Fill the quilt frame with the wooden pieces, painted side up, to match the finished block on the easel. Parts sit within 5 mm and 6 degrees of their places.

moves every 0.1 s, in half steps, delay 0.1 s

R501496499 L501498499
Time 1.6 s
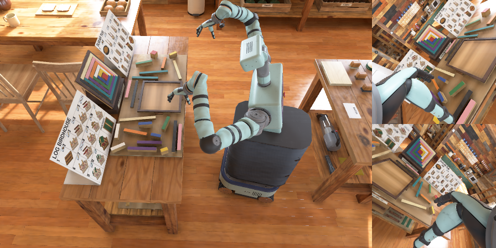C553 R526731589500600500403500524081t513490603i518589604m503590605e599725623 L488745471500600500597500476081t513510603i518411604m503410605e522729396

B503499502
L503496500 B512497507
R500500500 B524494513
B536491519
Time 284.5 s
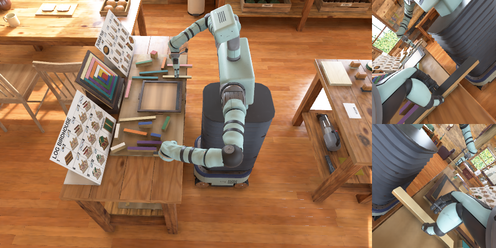C553 R480800581500600500498500400033t513517604i518562605m504563605e536739644 L479789423501600499497499400014t513476604i517449606m503449605e540723377

L460496618
L462496619503500503500
L462496619
L462496619
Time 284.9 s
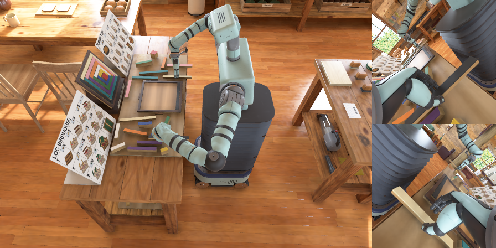C553 R480800580500600500498500400033t513517604i518562605m504563605e536739644 L471789449501600499497499400014t513476604i517449606m503449605e524739382

L460498618
L460498618
L462496619
L462498619
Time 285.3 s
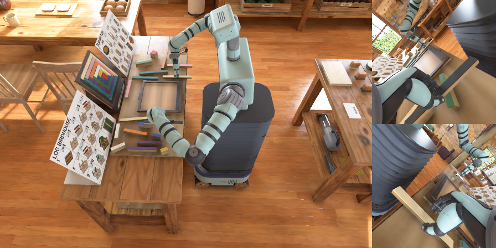C553 R480800581500600500498500400033t513517604i518562605m504563605e536739644 L462789475501600499497499400014t513476604i517449606m503449605e504749396

L462508619
L464520614t501482494m500505499
L472528591
L482528565
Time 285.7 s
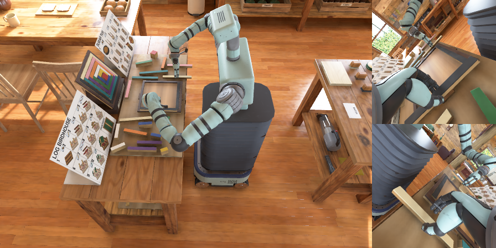C553 R480800581500600500498500400033t513517604i518562605m504563605e536739644 L453791500501600499497499400015t513476604i517449606m503449605e488754416

L492516533
hold
hold
hold
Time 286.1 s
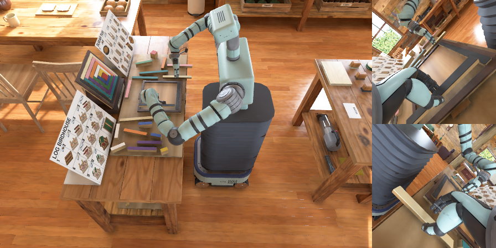C553 R480800581500600500498500400033t513517604i518562605m504563605e536739644 L451795509501600500497500400015t512476604i517449606m503449606e485757424

L501498499501500501500
hold
L503506500500500503500
L504522504500500506500
